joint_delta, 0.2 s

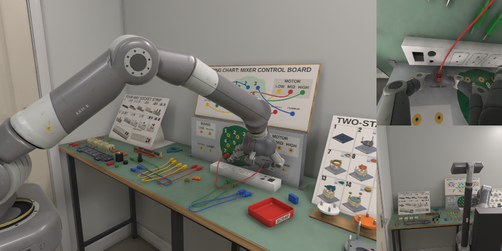R joints 28 47 13 72 7 42 -143, 838 -181 63, 53 16 -83, -18 98 8, 8, tips 0 -17 158, 30 126 156, 0 14 160, -30 124 158. Torso joints 669. Base. Camera 47 -651 416, 65 73 -22, 75 -66 -1

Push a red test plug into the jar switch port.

R516462509545505495495507t500497500i500499500m500504500 B500500500
